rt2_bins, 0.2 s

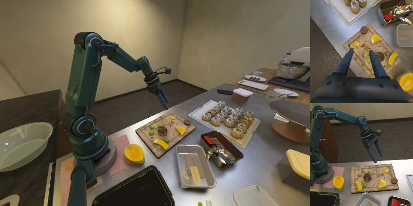R 363 6 129, 36 -32 -88, -68 -74 -1, 50. Camera 52 -327 427, 49 68 -54, 81 -58 0

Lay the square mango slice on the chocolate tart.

0 143 127 105 130 133 119 96
